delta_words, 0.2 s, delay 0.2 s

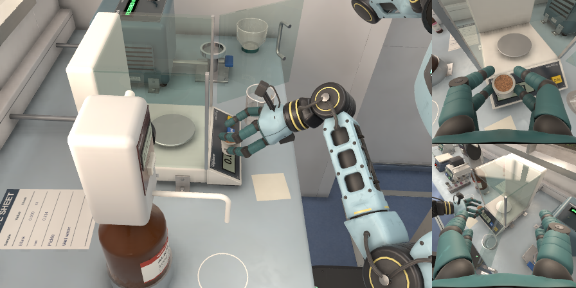R 90 324 861, -58 56 -60, -72 0 70, 112, tips 19 -66 131, 19 66 131, -19 66 131, -19 -66 131. L 47 562 604, -80 56 20, 29 8 95, 29, tips 19 23 131, 19 -23 131, -19 -25 131, -19 25 131. Camera 1555, 2 70 72, 100 -2 0

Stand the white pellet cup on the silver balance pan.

R right 0 tipaway 0 L left 75 up 6 away 60 cw 8 open 1t500500500i500500500m500511497r500489497
